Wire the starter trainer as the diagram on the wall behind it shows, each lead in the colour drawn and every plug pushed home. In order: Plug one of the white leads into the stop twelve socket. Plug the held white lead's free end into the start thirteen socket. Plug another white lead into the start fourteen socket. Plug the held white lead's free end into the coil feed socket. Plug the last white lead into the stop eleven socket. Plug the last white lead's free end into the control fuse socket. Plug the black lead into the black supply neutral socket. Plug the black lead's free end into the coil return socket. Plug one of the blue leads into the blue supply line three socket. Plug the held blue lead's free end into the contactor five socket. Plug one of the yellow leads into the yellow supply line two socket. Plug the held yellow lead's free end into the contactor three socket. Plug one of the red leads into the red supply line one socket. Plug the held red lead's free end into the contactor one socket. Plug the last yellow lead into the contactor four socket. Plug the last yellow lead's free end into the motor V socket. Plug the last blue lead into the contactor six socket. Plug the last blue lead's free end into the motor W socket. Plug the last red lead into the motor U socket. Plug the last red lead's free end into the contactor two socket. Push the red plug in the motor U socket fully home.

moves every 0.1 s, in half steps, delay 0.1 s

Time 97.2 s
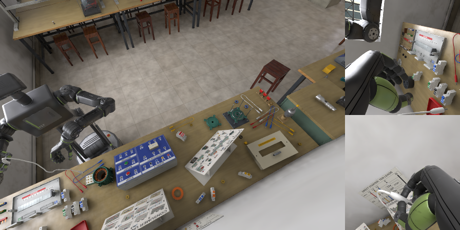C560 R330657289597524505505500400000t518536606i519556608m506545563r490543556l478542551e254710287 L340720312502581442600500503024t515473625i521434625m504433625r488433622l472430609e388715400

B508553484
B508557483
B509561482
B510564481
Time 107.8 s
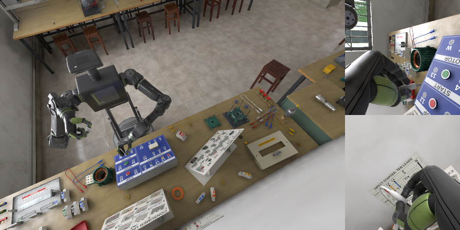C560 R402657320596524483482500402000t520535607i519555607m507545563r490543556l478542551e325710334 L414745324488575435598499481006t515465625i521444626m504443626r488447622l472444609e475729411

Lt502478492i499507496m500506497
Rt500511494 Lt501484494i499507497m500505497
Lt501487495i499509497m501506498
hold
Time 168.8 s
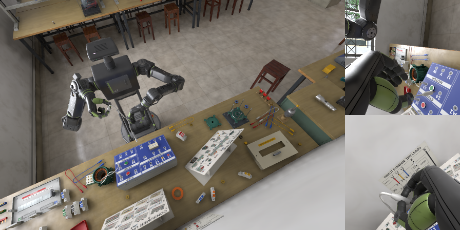C560 R420656346595524483482500402000t518536606i519556607m507545563r490543556l478541551e338706361 L435719366488581442598500480025t515473624i521433625m504433625r487433622l472430609e501713440

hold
L494538483493500503500
L487576464488500507500
L483590455488500507500
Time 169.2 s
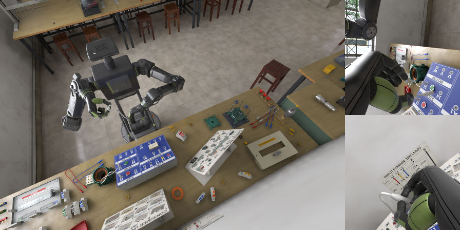C560 R420656346595524483482500402000t518536606i519556607m507545563r490543556l478541551e338706361 L434724364487579440598501481025t515473624i521433625m504433625r487433622l472430609e500719440

L485580454488500507500
L486566458489500506500
L487548460491500504500e484526487
L488530462e479516478
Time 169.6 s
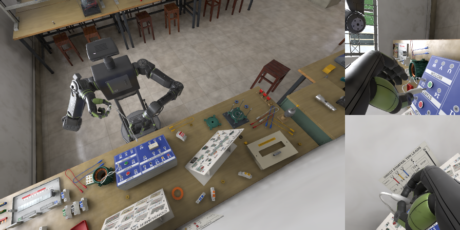C560 R420656346595524483482500402000t518536606i519556607m507545563r490543556l478541551e338706361 L431740353483573434598504480025t515473624i521433625m504433625r487433622l472430609e497729438

L491518465e478510476
L492510479e485504484
hold
hold
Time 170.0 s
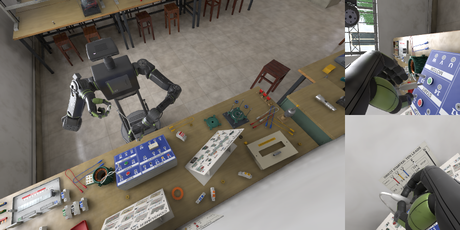C560 R420656346595524483482500402000t518536606i519556607m507545563r490543556l478541551e338706361 L429744347483572433598504480025t515473624i521433625m504433625r487433622l472430609e494730435

hold
hold
L503498503
L503500503t500495500i500505500m500505500r500505500l500505500
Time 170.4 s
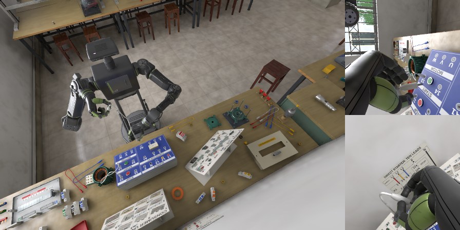C560 R420656346595524483482500402000t518536606i519556607m507545563r490543556l478541551e338706361 L430744347483572433598504480025t515473624i521433625m504433625r487433622l472430609e494730435

L503500503
Li500506500m500505500r500506500l500506500
Lt500496500i500506500m500505500r500506500l500506500
Lt499496500i500506500m500505500r500506500l500506500
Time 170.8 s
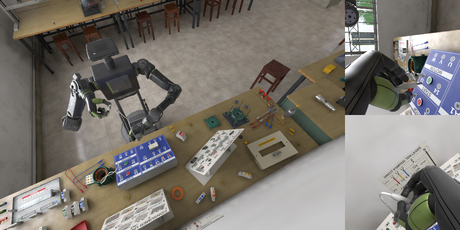C560 R420656346595524483482500402000t518536606i519556607m507545563r490543556l478541551e338706361 L430745347483572433598504480015t516469624i521439626m504438625r487439622l472436609e494730435

Li500506500m500506500r500506500l500506500
Lt500496500i500506500m500506500r500506500l500506500
Lt500501500i500501500m500506500r500506500l500506500
Lt501498500i500503499m500501500r500506500l500506500
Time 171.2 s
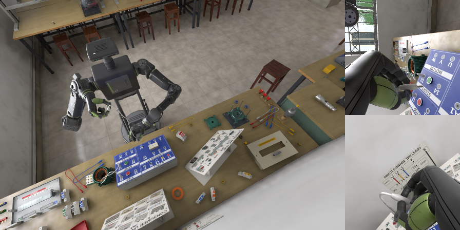C560 R420656346595524483482500402000t518536606i519556607m507545563r490543556l478541551e338706361 L430745347483572433598504480007t515466625i521444627m504445626r487446622l472444610e494730435

Lt501489496i500507497m500501498
Lt502481494i499511496m500501498
Lt502479493i499513496m501505498r500502499l500502500
Li499513495
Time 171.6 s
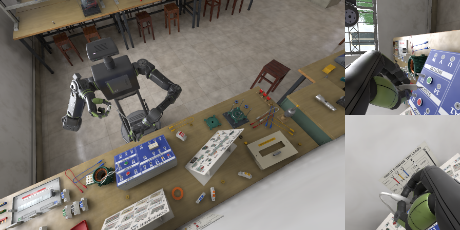C560 R420656346595524483482500402000t518536606i519556607m507545563r490543556l478541551e338706361 L430745347483572433598504480004t514464624i521444626m504446625r487451622l472449610e494730435

Lt503481493
Lt503480493i498515495m500507497r500501500l501501500
Li498514495
Lt503480492i498515494
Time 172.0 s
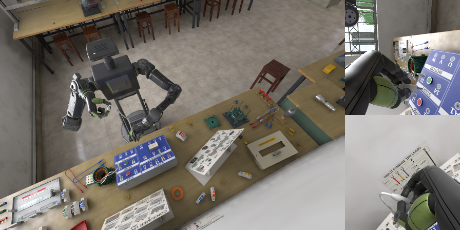C560 R420656346595524483482500402000t518536606i519556607m507545563r490543556l478541551e338706361 L430745347483572433598504480002t514463624i522444626m504446626r487452621l472450610e494730435

Lt503479492i498516494
Lm501507497
L499498503
L497498503
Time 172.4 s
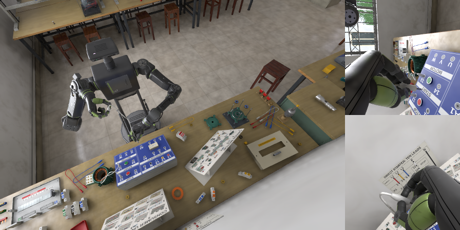C560 R420656346595524483482500402000t518536606i519556607m507545563r490543556l478541551e338706361 L430745347483572433598504480002t514462624i521444627m504447626r487453621l473451610e494730435

hold
Rt500510495i502490494 Lt503484494i499514495m500506497
hold
hold
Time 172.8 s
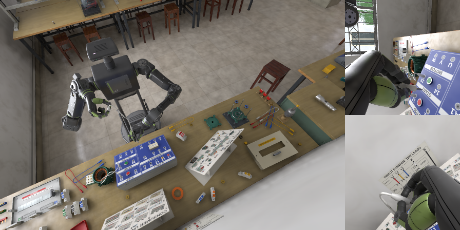C560 R420656346595524483482500402000t518536606i519556607m507545563r490543556l478541551e338706361 L430745347483572433598504480002t514462624i522444627m504447626r487453621l473451610e494730435

R469540503499494503500
R439582502498486505500 L496498500
R425602499498484507500 L477502491498500501500
R425602499498482507500 L459504483496500500500
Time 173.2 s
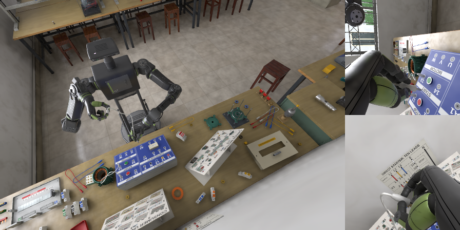C560 R412668346596526488488499401000t517536606i519556607m507545563r490543556l478541551e325720361 L430745347483572433598504480001t514462624i522444627m503448625r487453621l473451610e493731434

R428602502498482507500 L454510481
R432602502498482507500e388582555 L458512480495500498500
R437602503497484510500 L462518478
R437602503497484510500 L467522476495498498500
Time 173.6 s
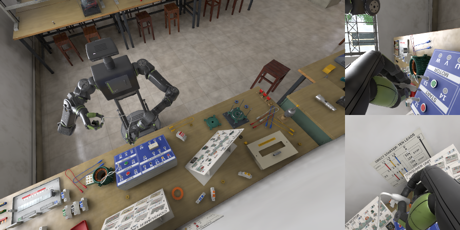C560 R397690346595531500501497400000t517536606i519556607m507545563r490543556l478541551e301738372 L420747342484570431598502480001t514462624i522444627m503449625r487453621l473451610e488732429

R441602501498482507500 L473528478
R442604500498482507500 L479532478496498500500
R444608500497482508500e431544595 L484538476496500500500
R446608499497482508500e452546589 L491540476495500498500
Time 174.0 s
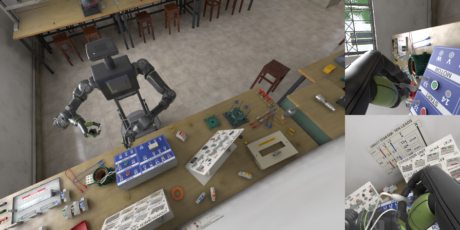C560 R383713346592537511514496401000t517536606i519556607m507545563r490543556l478541551e282749392 L415754336485569429598501481001t514462624i522444627m503449625r487453621l473451610e482736425

R448610498499484509500e471546582 L496542478495498498500
R451610499499484509500e485546574 L499540479496498500500
R451612499497482510500e496546563 L504542481496500500500
R452614499497482510500 L504538483
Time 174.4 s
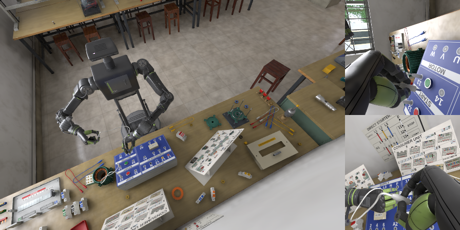C560 R372737346588542522526496404000t517536606i519556607m507545563r490543556l478541551e278759408 L414764331487567427598499481001t514462624i522444627m503449625r487453621l473451610e478740424

R455614500497482510500 L506532487
R460612500495482510500 L505524490497498499500
R461612500495482510500 L504522494
R464606501497482510500 L505518496
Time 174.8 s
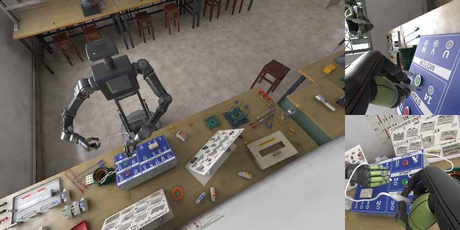C560 R362762346581548533540496408000t517536606i519556607m507545563r490543556l478541551e280766417 L414771327487566426598498481001t514462624i522444627m503449625r487453621l473451610e476743424

R477568502498488507500
L502500499
hold
hold
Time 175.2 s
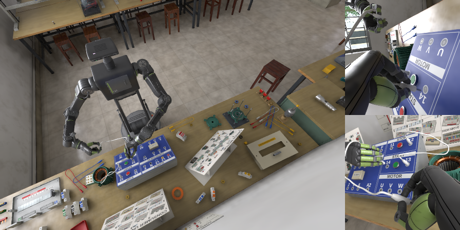C560 R357774347577551538546497411000t517536606i519556607m507545563r490543556l478541551e281768418 L415773326487566426598498482001t514462624i522444627m503449625r487453621l473451610e475744424

hold
hold
hold
R503496503
hold
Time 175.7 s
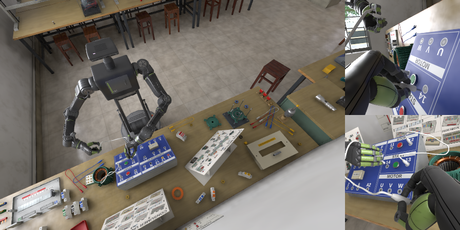C560 R358774347577551538546497411000t517536606i519556607m507545563r490543556l478541551e281768417 L415773327487566426598498482001t514462624i522444627m503449625r487453621l473451610e475744424

R501496504
hold
hold
L503500503508500505500
L504504500514502510500e490492491
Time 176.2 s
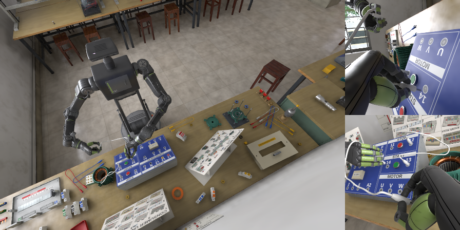C560 R358774347577551538546497411000t517536606i519556607m507545563r490543556l478541551e281768418 L415773327486567427598500482001t514462624i522444627m503449625r487453621l473451610e475744423

L504506500511502507500
L502504499
L503504501
L503504501
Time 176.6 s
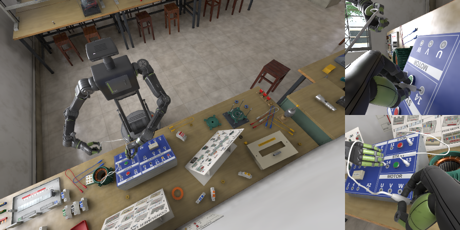C560 R358774347577551538546497411000t517536606i519556607m507545563r490543556l478541551e281768418 L415775326484570431598504481001t514462624i522444627m503449625r487453621l473451610e473743422

hold
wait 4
L503496503
hold
hold
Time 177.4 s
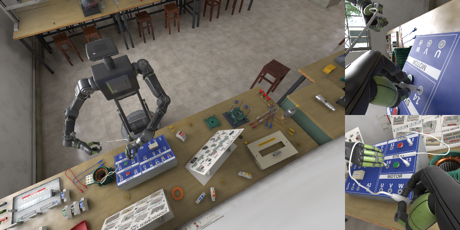C560 R358774347577551538546497411000t517536606i519556607m507545563r490543556l478541551e281768417 L416775326484570431598504481001t514462624i522444627m503449625r487453621l473451610e473743422

hold
L502504499
L506510498
L509516495
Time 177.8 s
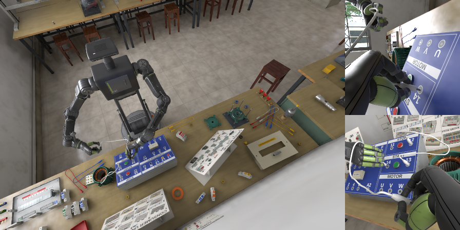C560 R358774347577551538546497411000t517536606i519556607m507545563r490543556l478541551e281768418 L416776326483570431598504481000t514462624i522444627m503449625r487453621l473451610e473744422

L511520494t503482493i498516494
L510522492500500500500t503480492i498517493m501505498
L511520494t504480492i497518493
L509518495
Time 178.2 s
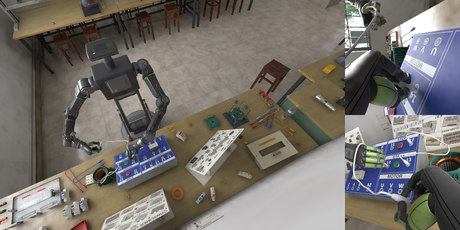C560 R358774347577551538546497411000t517536606i519556607m507545563r490543556l478541551e281768417 L416778325482570430598505480000t512459623i524443627m503449625r487453621l473451610e471745422

L511516494t506484494m501507496
L511516489t505483493m501506497
L511516489
L506514493
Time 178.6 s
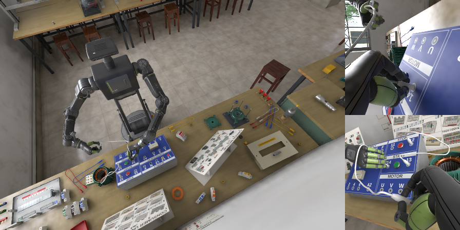C560 R358774347577551538546497411000t517536606i519556607m507545563r490543556l478541551e281768417 L417779324482570431598505480000t513458623i521440628m503449625r487453621l473451610e470745421

L504516499
L505518496
L507514495
L502504499
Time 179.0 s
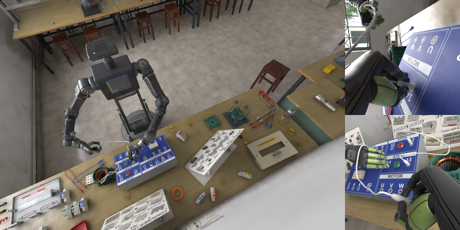C560 R358774347577551538546497411000t517536606i519556607m507545563r490543556l478541551e281768417 L417779324482570430598505480000t513458622i521440628m503449625r487453621l473451610e470745421

L497494503
L497492503
L497494503
hold
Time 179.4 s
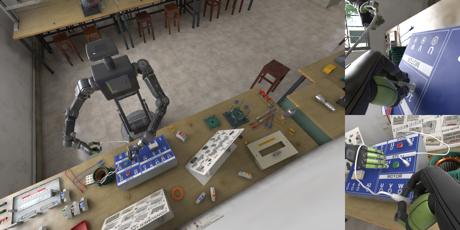C560 R358774346577551538546497411000t517536606i519556607m507545563r490543556l478541551e281768417 L417779325483570431598504481000t513458623i521441628m503449625r487453621l473451610e471745422

hold
Lt503487495i500516495m501504498
Lt501495499i500505499m500501500
Lt500501500i499499500m500499500r500499500l500499500
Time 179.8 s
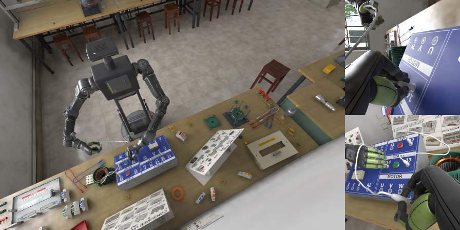C560 R358774347577551538546497411000t517536606i519556607m507545563r490543556l478541551e281768417 L417779325484570431598504481000t514458623i522441628m503449625r487453621l473451610e471745422

Lt500503500i499496500m500496500r500496500l500496500
Rt502510495 Lt500505500i499492501m500494500r500494500l499495500
Lt501515500i499486497m500483499r499482500l499479501
Lt501517501i499488496m500481501r500484501l499487500
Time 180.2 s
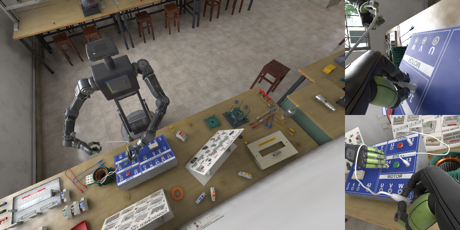C560 R358774347577551538546497411000t518536606i519556607m507545563r490543556l478541551e281768418 L416779325483570431598504481007t513463623i521437628m503445625r487448621l473446610e471745422

Lt501510501i500492498m501488500r500489500l501488499
Lt501501500i501501499m501498500r501495500
Lt501497500i501505500m500503500
L502494506m500503500l500499500
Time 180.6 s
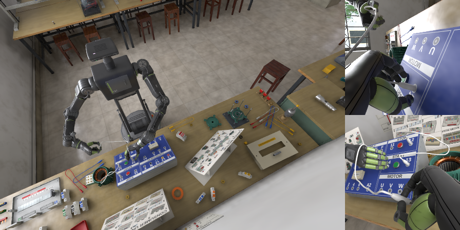C560 R358774347577551538546497411000t518536606i519556607m507545563r490543556l478541551e281768418 L416779325483570431598504480030t515475624i521429626m504431625r487433622l473431609e471745422

L503482520
L503466535
L499456548
R508494505503500501500 L493452554502500499500
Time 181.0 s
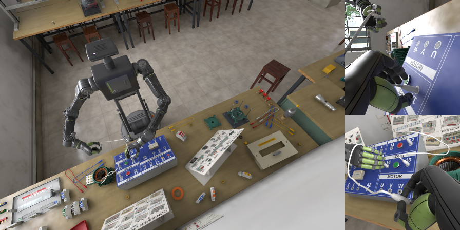C560 R358774347577551538546497411000t518536606i519556607m507545563r490543556l478541551e281768417 L417776328484570430598504481025t515473624i521433625m504433625r488433622l473431609e475745424

R542480516514506508500 L490450557e540478521
R578464526525512514500 L493448560503500501500l499500500e541476523
R596456534527516515500 L506452562501500504500e544482531
R601458536525518516500 L520460563504500505500e546484536
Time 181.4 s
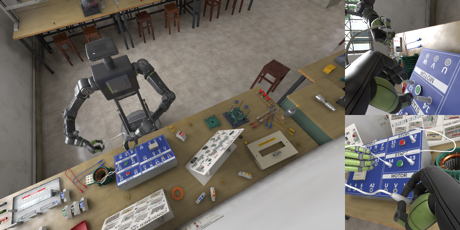C560 R369769350576552540541511409000t518536606i519556607m507545563r490543556l478541551e279762411 L415764341484571431598504482025t515473624i521433625m504433625r488433622l473431609e487740431

R601462536522520513500e533498440 L531466565504498505500e546488542
R600464537516522509500e557518442 L539468564507496506500
R600468539510522505500e574534448 L544472565507496506500
R602470538506522500500 L546472564507496506500
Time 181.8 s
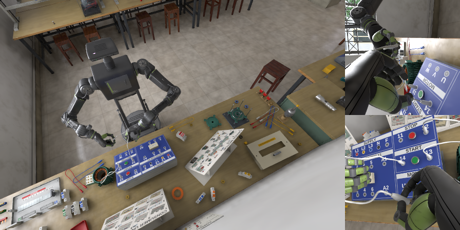C560 R390762357577553536525526407000t518536606i519556607m507545563r490543556l478541551e290765398 L422757355483572433598508484025t515473624i521433625m504433625r488433622l472431609e497737442

R602472538502522493500 L546472566507496506500
R602476538498520488500 L546470566505496507500
R602480538495518482500 L546472566505496507500
R602484538493516477500 L546474564507496506500
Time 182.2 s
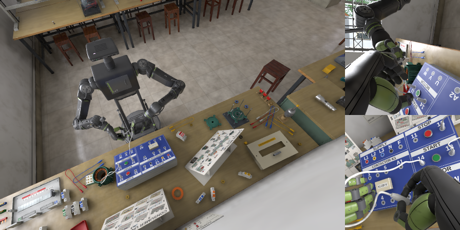C560 R413756365585548524512526404000t518536606i519556607m507545563r490543556l478541551e313775395 L432751369482574435598513488025t515473624i521433625m504433625r488433622l472431609e505736456

R600488539491512471500 L546472564507496506500
R600494537491508465500 L546472564507496506500e525480572
R601498535491504459500e569542570 L543472563507496506500e523474572
R593500531491502459500e550528554 L539474558506496504500
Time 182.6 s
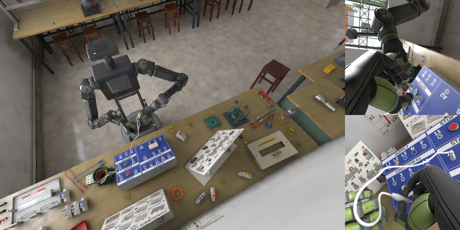C560 R435754372595528515510518402000t518536606i519556607m507545563r490543556l478541551e331785407 L442746382481576437598518492025t515473624i521433625m504433625r488433621l472431609e511731472

R556502519494500472500e525512527 L524484536503498503500
R517500506e507504508
Re498500501 L496498500
hold
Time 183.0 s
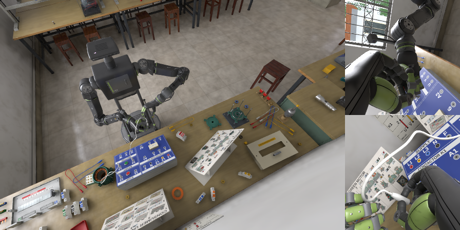C560 R446753376598513514512513402000t518536606i519556607m507545563r490543556l478541551e335787410 L447743389480576439598521493025t515473624i521433625m504433625r488433621l472431609e512730478

hold
hold
hold
hold
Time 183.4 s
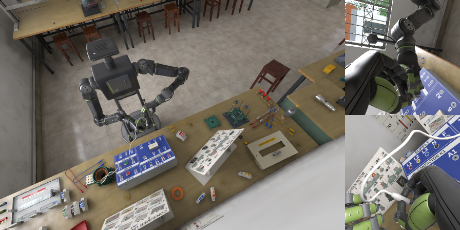C560 R446753376598513514512513402000t518536606i519556607m507545563r490543556l478541551e335787410 L447743389480576439598521493025t515473624i521433625m504433625r488433621l472431609e512729478

hold
L492506486496498495500
L489514472494498489500
L488518468492498490500
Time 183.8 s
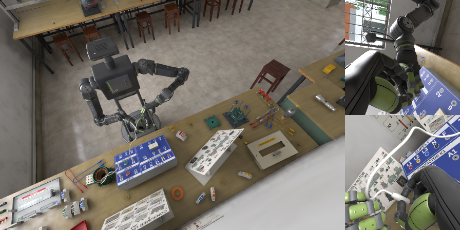C560 R446753376598513514512513402000t519536606i519556607m507545563r490543556l478541551e335787410 L446745386483576437598517494025t515473624i521433625m504433625r488433622l472431609e512730475

Rt500509496 L490518467492500490500
L491516465495500491500
L492514462495498493500
L493512477i500498501
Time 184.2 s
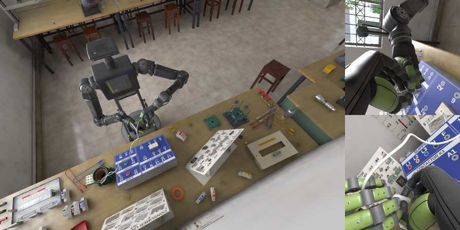C560 R446754376598513514513512402000t516537606i519557608m507545563r490543556l478541551e334787410 L444748378487574434599512493025t515473624i521434625m504433625r488433622l472431609e510732468

hold
hold
hold
hold
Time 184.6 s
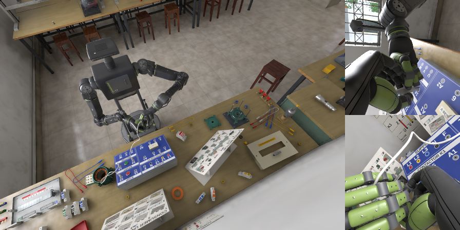C560 R446753376598513514512513402000t517537606i519557607m507545563r490543556l478541551e335787410 L444749378488574434599511494025t515473624i521433625m504433625r488433622l472431609e510732468

hold
L495500498
hold
hold
hold
